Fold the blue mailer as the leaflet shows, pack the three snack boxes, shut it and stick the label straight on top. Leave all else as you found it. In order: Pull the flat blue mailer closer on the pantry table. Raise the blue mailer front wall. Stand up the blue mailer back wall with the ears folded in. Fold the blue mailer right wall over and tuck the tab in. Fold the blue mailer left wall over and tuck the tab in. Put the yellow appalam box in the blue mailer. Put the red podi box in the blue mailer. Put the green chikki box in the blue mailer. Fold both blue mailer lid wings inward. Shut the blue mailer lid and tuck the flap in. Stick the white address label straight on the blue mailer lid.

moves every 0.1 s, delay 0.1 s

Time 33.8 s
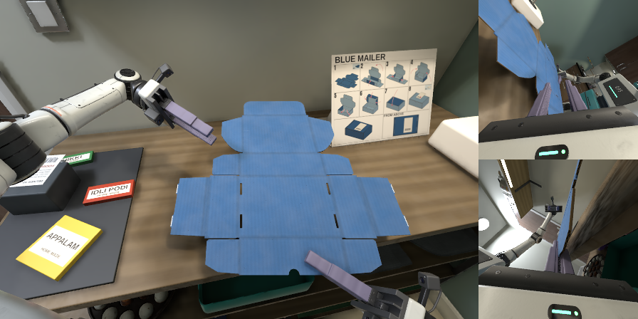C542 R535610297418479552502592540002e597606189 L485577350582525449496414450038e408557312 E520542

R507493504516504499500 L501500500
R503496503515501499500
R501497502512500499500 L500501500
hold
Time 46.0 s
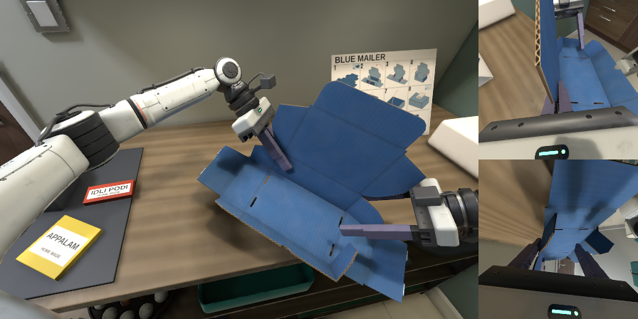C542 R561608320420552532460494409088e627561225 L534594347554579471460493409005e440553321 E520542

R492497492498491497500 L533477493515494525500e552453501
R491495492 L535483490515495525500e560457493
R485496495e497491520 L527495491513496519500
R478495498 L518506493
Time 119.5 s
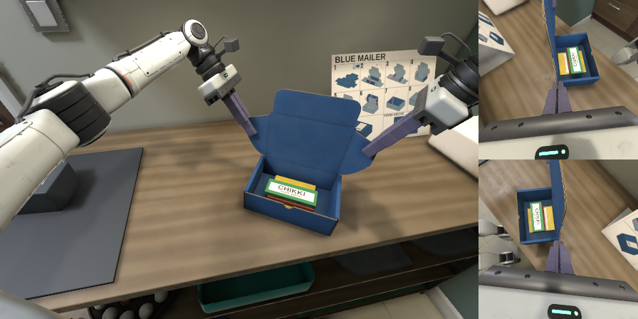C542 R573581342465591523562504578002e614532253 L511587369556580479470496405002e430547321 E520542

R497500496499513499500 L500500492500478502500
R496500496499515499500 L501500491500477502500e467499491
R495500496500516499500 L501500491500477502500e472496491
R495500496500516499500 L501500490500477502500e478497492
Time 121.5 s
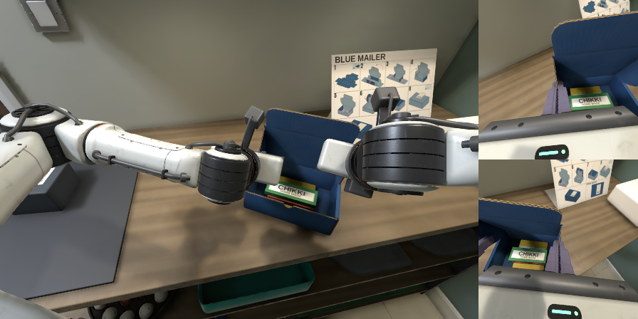C542 R558587330530565570591502460002e605522260 L515593350530548583595498468002e424558318 E520542

R496517490520500492500e479523522 L497515494520499492500
R496515493517500494500e479523520 L497513496517500494500
R497512495513500496520e482521515 L498510497512500496500
R498507497507500498500 L499505499506500498500
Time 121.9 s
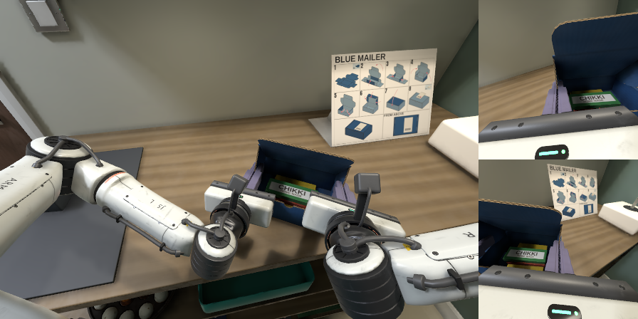C542 R556594326535540585592503460002e598530267 L514598347533520592594497467002e424567315 E520542

L500502500
L500500500499500500500
hold
hold
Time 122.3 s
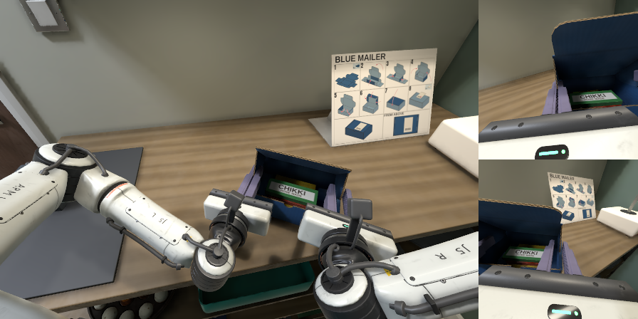C542 R556595325536534587592504460022e596533269 L513599347534514593594496466002e425570315 E520542

hold
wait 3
R499499498
R494494487498500501500
R489490476496500502500
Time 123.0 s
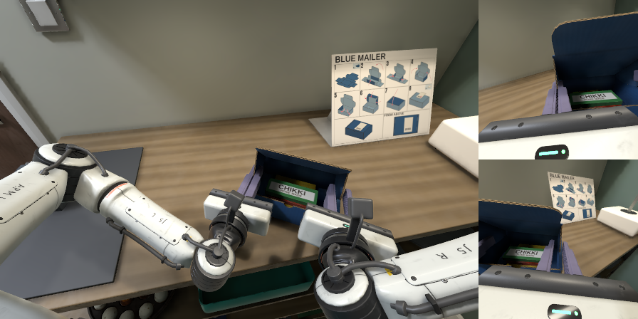C542 R556595325536534587592504460022e596533269 L513599347534514593594496466002e425570315 E520542

R490490476496500502500e496496501
R494494482497500501500e497496501
R501497489e501497499
R508499494497501501503
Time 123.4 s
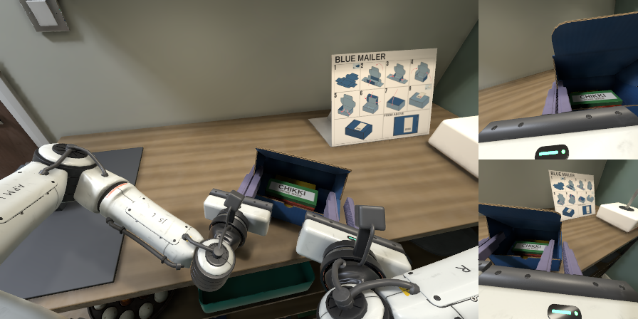C542 R552591315535540585592504460022e595532269 L513599347534514593594496466002e425570315 E520542

R518500493489501504500
R526499491481500506506
R527492493479494505500
R523484497481487503506
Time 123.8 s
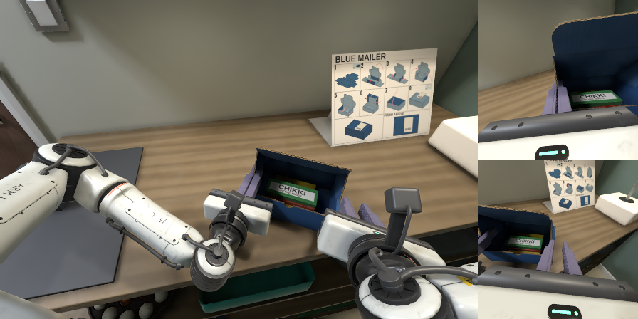C542 R559591312533554577591502459025e607527259 L513599347534514593594496466002e425570315 E520542

R515479501487479498500
R508478504492472494503e526488444
R504479505494470491500e519492452
R502480504495470490504e513496461
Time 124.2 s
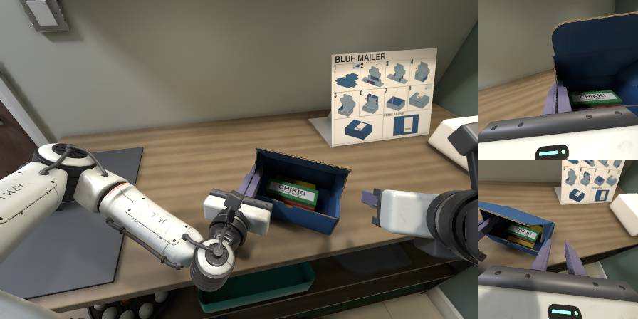C542 R566583312513570570599493488034e624519233 L513599347534514593594496466002e425570315 E520542

R500481504495470490500e509498470
R499481505495470491508e504496479
R495480510492470491500
R490480516489471491510
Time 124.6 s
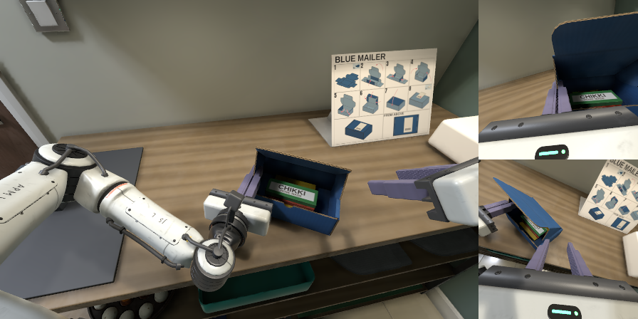C542 R567574314491575566592481534046e627517219 L513599347534514593594496466002e425570315 E520542

R483480525486472491500
R478481532485474491508
R474485534485476492500
R474488532486478493500
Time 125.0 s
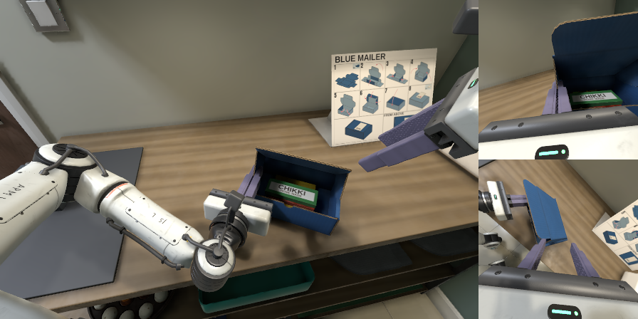C542 R560564324479588542567481572064e619510235 L513599347534514593594497466002e425570315 E520542

R474495526489482494500
R474503518492486495500e459499538
R478509511495491496500e470500524
R483511505497495498500
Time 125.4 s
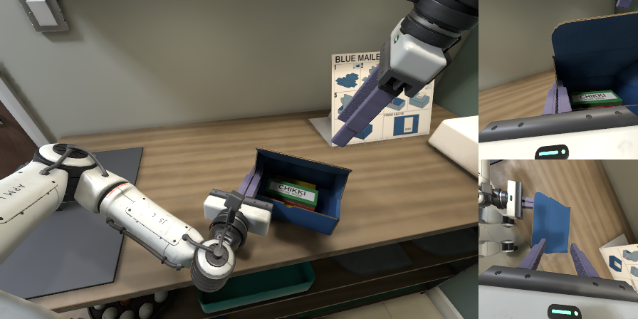C542 R548562335478596518541492591064e599508258 L513599347534514593594497466002e425570315 E520542

R490508502499497499500
R496503501
hold
hold
